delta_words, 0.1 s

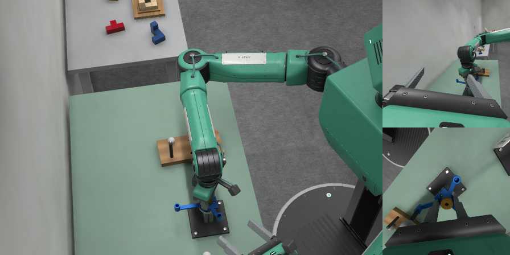R 10 1585 904, 0 100 0, -41 0 -91, 37. L 82 1350 674, -69 7 72, 68 43 60, 110. Camera 2488, -2 80 60, 100 3 0

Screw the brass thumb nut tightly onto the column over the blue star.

R right 0 ccw 27 L right 0 tipaway 0
